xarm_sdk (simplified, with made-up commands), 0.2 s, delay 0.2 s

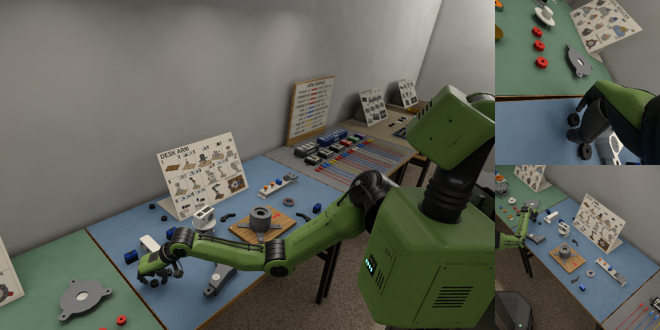R 655 -284 21, -1 -21 -98, 100 -4 0, 25, tips 15 19 125, 15 75 125, 6 43 74, -10 40 66. Base. Camera 440 422 826, -8 -88 -46, -100 6 6
arm.set_servo_cartesian([655.0, -283.8, 20.7, -179.8, 11.9, 88.0])
arm.set_gripper_position(226)
arm.move_thumb(14.9, 18.6, 124.6)
arm.move_index(14.9, 74.8, 125.5)
arm.move_middle(6.2, 43.4, 73.9)
arm.move_ring(-9.8, 39.6, 65.7)
base.move(0.0, 0.0, 0.0)

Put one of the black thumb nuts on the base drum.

arm.set_servo_cartesian([656.0, -283.0, 15.2, -180.0, 11.9, 87.9])
arm.move_thumb(15.0, 18.5, 124.6)
arm.move_index(14.5, 74.7, 125.5)
arm.move_middle(6.1, 42.9, 74.1)
arm.move_ring(-9.8, 39.6, 65.8)
